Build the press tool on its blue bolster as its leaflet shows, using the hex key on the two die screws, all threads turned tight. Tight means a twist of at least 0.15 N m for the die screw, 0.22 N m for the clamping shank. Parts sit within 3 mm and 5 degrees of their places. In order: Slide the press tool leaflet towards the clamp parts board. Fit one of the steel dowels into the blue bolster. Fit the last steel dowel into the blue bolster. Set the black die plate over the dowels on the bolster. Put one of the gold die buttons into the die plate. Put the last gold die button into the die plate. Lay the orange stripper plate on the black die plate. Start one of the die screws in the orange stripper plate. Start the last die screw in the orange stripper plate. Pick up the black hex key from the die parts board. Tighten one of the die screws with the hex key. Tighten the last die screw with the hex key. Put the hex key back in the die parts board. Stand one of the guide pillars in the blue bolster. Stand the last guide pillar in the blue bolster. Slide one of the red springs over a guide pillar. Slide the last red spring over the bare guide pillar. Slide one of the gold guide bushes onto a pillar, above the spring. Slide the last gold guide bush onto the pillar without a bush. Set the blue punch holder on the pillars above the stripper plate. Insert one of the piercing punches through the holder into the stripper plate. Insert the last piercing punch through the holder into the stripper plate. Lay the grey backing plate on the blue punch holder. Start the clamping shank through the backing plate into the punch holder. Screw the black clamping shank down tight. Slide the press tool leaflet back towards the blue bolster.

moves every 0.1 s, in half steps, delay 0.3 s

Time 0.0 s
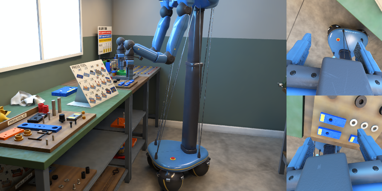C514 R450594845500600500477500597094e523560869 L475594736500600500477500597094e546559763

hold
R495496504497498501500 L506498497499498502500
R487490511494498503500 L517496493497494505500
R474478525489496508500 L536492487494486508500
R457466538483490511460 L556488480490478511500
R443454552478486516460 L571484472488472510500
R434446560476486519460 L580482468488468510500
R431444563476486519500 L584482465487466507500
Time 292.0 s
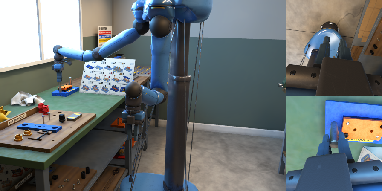C514 R343607755499600500496500600019e421552735 L489630542500600499404500528021e521593612

R503512499
R500508500
R500504500501500498511
hold
R502500501500500500500
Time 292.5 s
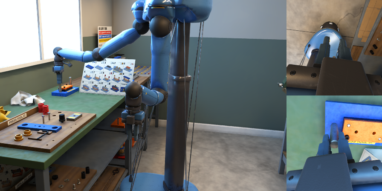C514 R343611755499600500496500600019e421553735 L489630542500600499404500528021e521593612

R502500501
hold
hold
hold
hold
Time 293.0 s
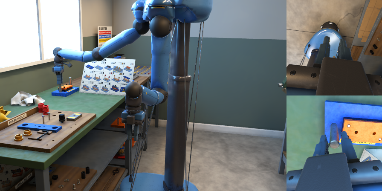C514 R343611755500600500496500600030e421552735 L489630542500600500404500528021e521593612

hold
R500488500
R500474500
R500452496
R502436488
R503436461500502504500
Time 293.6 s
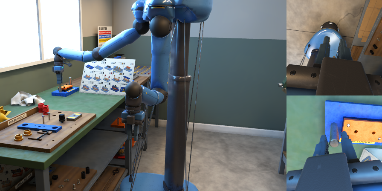C514 R343609755500600500496500600030e421552735 L489630542500600500404500528021e521593612

R504450432501504507500
R505474410503506508500
R506494399503508508517
R507504397502506510500
R507506397502506510500
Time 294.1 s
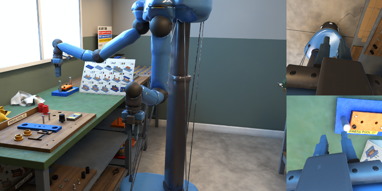C514 R344595745495600501499499600030e422555731 L489630543500600499404500528021e521593612

R506508399502506510500
R504508398500506509500
R505506396499506511500
R505506396501508512500
R506508399502508510500
